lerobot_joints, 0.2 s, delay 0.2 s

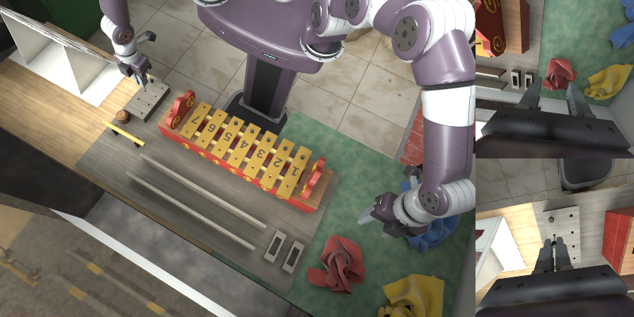R joints 18 21 39 105 0 15 -19, 360 -285 876, 0 0 -100, -2 100 0, 10. L joints 42 41 12 69 5 54 -44, 458 519 1007, 10 -1 -99, -1 100 -1, 50. Torso joints 734. Base. Camera 716 249 1675, -33 -14 -93, -50 87 5
{"right_j1.pos": 18.0, "right_j2.pos": 21.2, "right_j3.pos": 39.2, "right_j4.pos": 105.1, "right_j5.pos": -0.3, "right_j6.pos": 14.5, "right_j7.pos": -19.0, "right_grip.pos": 11, "left_j1.pos": 41.5, "left_j2.pos": 40.9, "left_j3.pos": 12.0, "left_j4.pos": 69.3, "left_j5.pos": 5.1, "left_j6.pos": 53.8, "left_j7.pos": -43.9, "left_grip.pos": 53, "t1.pos": 733.6, "forward.pos": 0.0, "left.pos": 0.0, "turn_left.pos": 0.0}

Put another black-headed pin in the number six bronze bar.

{"right_j1.pos": 12.2, "right_j2.pos": 5.2, "right_j3.pos": 36.1, "right_j4.pos": 117.9, "right_j5.pos": -0.2, "right_j6.pos": 21.3, "right_j7.pos": -13.3, "right_grip.pos": 0, "left_j1.pos": 41.5, "left_j2.pos": 41.1, "left_j3.pos": 11.9, "left_j4.pos": 69.1, "left_j5.pos": 5.1, "left_j6.pos": 53.9, "left_j7.pos": -43.8, "left_grip.pos": 53, "t1.pos": 733.6, "forward.pos": -0.1, "left.pos": 0.1, "turn_left.pos": 0.0}
